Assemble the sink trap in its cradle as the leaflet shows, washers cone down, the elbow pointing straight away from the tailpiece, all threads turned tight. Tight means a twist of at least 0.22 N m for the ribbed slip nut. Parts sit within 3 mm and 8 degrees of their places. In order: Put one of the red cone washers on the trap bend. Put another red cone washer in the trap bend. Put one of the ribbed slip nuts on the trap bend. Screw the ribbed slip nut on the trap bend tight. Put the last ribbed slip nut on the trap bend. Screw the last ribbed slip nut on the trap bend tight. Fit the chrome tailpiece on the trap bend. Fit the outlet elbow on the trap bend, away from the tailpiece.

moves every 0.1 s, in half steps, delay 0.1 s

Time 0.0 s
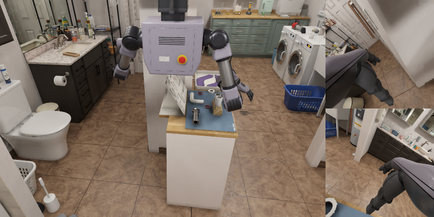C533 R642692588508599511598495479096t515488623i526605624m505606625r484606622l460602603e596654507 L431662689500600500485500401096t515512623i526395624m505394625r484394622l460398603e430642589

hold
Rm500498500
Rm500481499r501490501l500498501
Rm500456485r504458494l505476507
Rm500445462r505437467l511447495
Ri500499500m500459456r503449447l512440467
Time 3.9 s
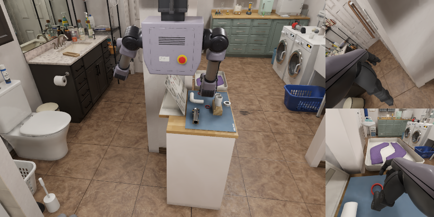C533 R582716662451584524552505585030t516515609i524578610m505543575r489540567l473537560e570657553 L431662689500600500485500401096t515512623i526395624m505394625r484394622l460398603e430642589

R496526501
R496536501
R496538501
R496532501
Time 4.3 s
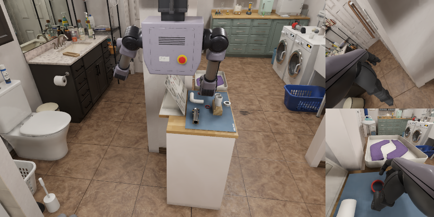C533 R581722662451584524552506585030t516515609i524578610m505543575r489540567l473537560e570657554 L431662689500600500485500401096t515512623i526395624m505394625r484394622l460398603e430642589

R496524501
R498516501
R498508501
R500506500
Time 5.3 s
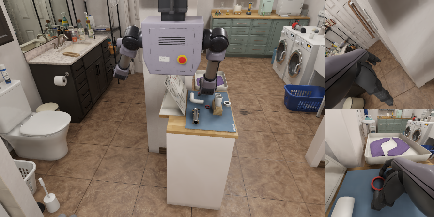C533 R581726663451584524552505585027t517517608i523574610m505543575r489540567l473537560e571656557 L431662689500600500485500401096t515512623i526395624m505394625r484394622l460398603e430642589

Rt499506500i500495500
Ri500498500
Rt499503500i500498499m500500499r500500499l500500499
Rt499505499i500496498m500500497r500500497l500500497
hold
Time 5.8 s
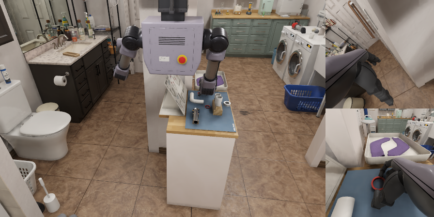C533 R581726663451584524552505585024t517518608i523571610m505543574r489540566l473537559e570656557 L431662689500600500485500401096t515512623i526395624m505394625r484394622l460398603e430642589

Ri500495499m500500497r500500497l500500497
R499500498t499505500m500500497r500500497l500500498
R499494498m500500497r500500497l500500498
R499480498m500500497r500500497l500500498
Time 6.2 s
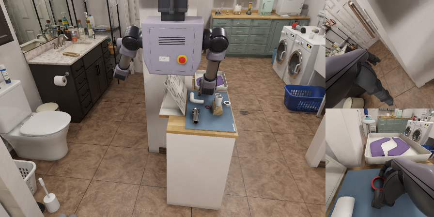C533 R581726662451584524552506585023t516519608i523570610m505544570r489540562l473538556e570656557 L431662689500600500485500401096t515512623i526395624m505394625r484394622l460398603e430642589

R500470500t501503499i500497499m500500497r500501497l500501498
R500470500r500501499
R500476500
Rm500500501l500500501
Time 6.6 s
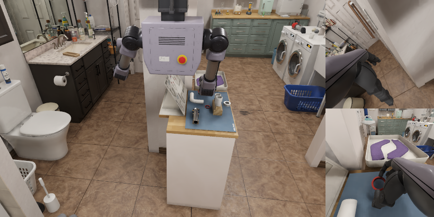C533 R581721662451584524552505585023t516519609i523570610m505544567r488541559l473538554e570657555 L431662689500600500485500401096t515512623i526395624m505394625r484394622l460398603e430642589

Rr500500501
hold
R500498500
hold
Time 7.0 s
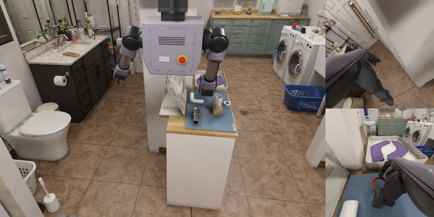C533 R581720662451584524552506585023t516519608i523571610m505544568r488541560l473538555e570657554 L431662689500600500485500401096t515512623i526395624m505394625r484394622l460398603e430642589

hold
R501490489500496500500
R501476477500490500500
R504462454498484501500
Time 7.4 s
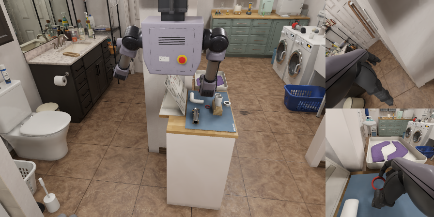C533 R581718661451584523550505587023t516519608i523571610m505544568r488541560l473538555e570657553 L431662689500600500485500401096t515512623i526395624m505394625r484394622l460398603e430642589

R507448437498478501500
R507442424498474501500
R507440418498472501500
R508440413499468503500t501503499i500496499
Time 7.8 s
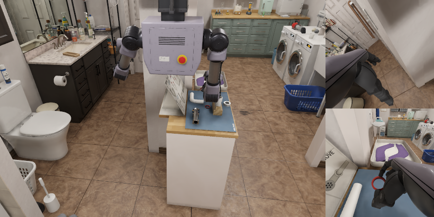C533 R582706646448584514535506593023t516519608i523571610m505544568r488541560l473538555e574660541 L431662689500600500485500401096t515512623i526395624m505394625r484394622l460398603e430642589

R506444410499466503500t501504499m500500499r500500499l500501499
R508450407499466503500i500495498m500501498r500501498l500501498
R508456407499466503500
R509462405499466503500m500501498r500501498
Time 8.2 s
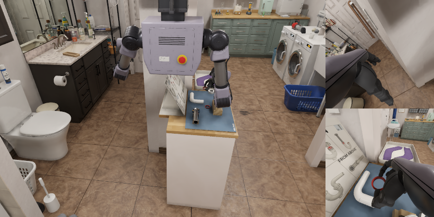C533 R583694626446584501512507599023t516519608i523570610m505544566r488542559l473539553e587659524 L431662689500600500485500401096t515512623i526395624m505394625r484394622l460398603e430642590

R506468403497466503500l500500499
R506474401497464503500
R507482412499468503500
R506490433499476503500
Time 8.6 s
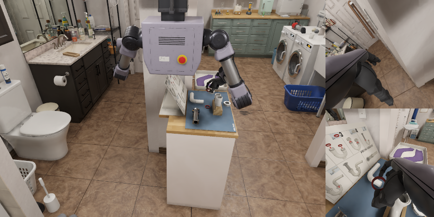C533 R585688604448584486486508599023t516519609i523570609m505545565r488542557l472539552e608649507 L431662689500600500485500401096t515512623i526395624m505394625r484394622l460398603e430642590

R504496454497484503500
R501500479499492503500i500496499
Rt501503499i500497500m500499501r500500501l500500501
Rm500499502r500499502
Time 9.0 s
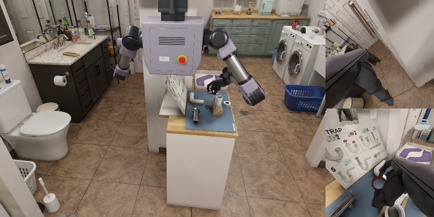C533 R585687596449584480476508597023t516519609i523570609m505545565r488542557l472539552e620640500 L431662689500600500485500401096t515512623i526395624m505394625r484394622l460398603e430642589

Rl500500502
Rm500500502r500499502 B500499501
B499492511
B497481527
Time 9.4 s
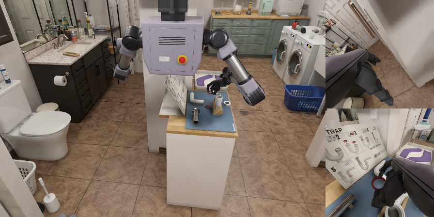C533 R585687596448583480476508597023t517520608i523571610m505544567r488541560l473539554e620640500 L430662689500600500486500401096t515512623i526395624m505394625r484394622l460398603e430642589

B496469544
B496461554
B496460555
B496467547
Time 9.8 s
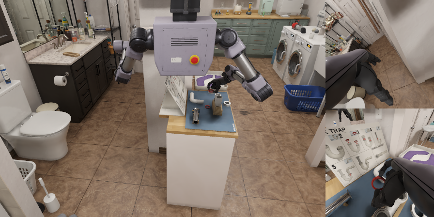C533 R589687602452583473463508592023t517520608i523571610m505544568r488541560l473539554e634640510 L423662672500600500500500400096t515512623i526395624m505394625r484394622l460398603e435642576

B497478531
B498490515
B497492512
B494483526
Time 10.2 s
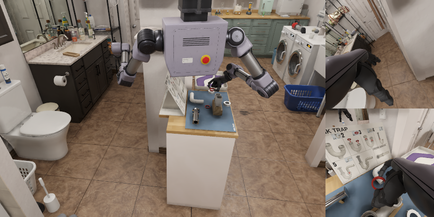C533 R591687605454583469455508589023t517520608i523571610m505544568r488541560l473539554e646640520 L419662661500600500508500400096t515512623i526395624m505394625r484394622l460398603e441642564

B490470543
B487462553
B487461554
B489467546
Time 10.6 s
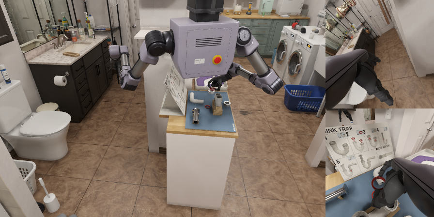C533 R593687609459583463444508582023t517520608i523571610m505544568r488541560l473539554e657640530 L415662641500600500522500402096t515512623i526395624m505394625r484394622l460398603e449642550

B493479530
B496490515
B495492514
B489484528
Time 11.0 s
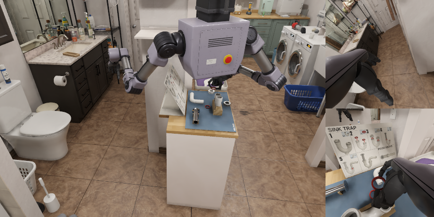C533 R594687611462583460436508577023t517520608i523571610m505544568r488541560l473539554e667640540 L414662627500600500530500405096t515512623i526395624m505394625r484394622l460398603e458642537

B483473545
B479465556
B479466554
B482471546
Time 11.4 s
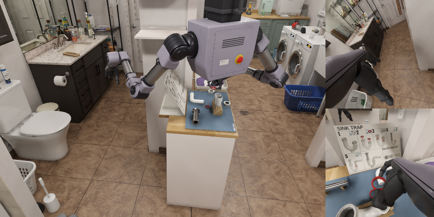C533 R595687611468583455427508568023t517520608i523571610m505544568r488541560l473539554e675640549 L415662604500600500542500409096t515512623i526395624m505394625r484394622l460398603e467642523

B488481530
B495492514
B494493514
B485485529
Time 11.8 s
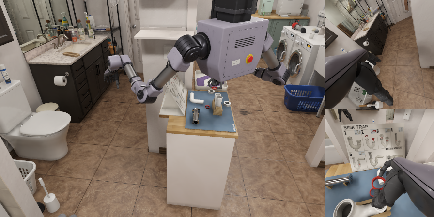C533 R596687612472583453422508562023t517520608i523571610m505544568r488541560l473539554e682640558 L416662590500600500550500413096t515512623i526395624m505394625r484394622l460398603e477642511

B476476546
B472471555
B473471553
B478476544
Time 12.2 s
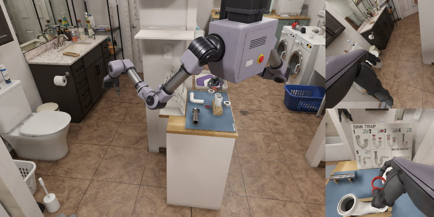C533 R596687609478583449414508550023t517520608i523571610m505544568r488541560l473539554e688640567 L422662562500600500561500421096t515512623i526395624m505394625r484394622l460398603e491642496

B487486526
B493494513
B491494516
B481488532
